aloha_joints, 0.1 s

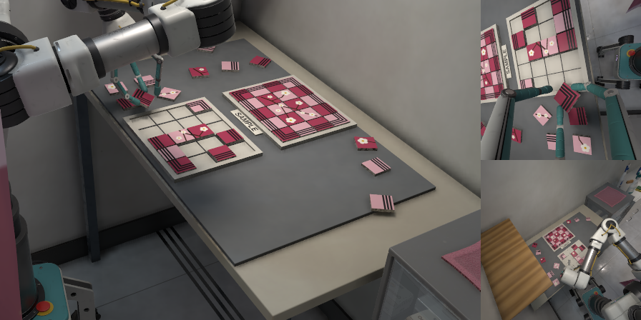R joints 112 -3 -93 126 90 -99 -22, 401 137 75, 30 -17 -94, -81 47 -34, 48, tips 0 -27 199, 29 15 200, -29 14 200. Torso joints 215. Base. Camera 88 -1283 922, 30 76 -58, 94 -33 6
[1.958, -0.047, -1.630, 2.198, 1.565, -1.722, -0.384, 0.27, 0.000, -0.027, 0.199, 0.029, 0.015, 0.200, -0.029, 0.014, 0.200, 0.215, 0.000, 0.000, 0.000]

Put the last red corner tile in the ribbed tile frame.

[1.945, -0.005, -1.613, 2.157, 1.696, -1.726, -0.052, 0.19, 0.000, -0.026, 0.199, 0.023, 0.013, 0.199, -0.022, 0.013, 0.199, 0.214, 0.000, 0.000, 0.000]
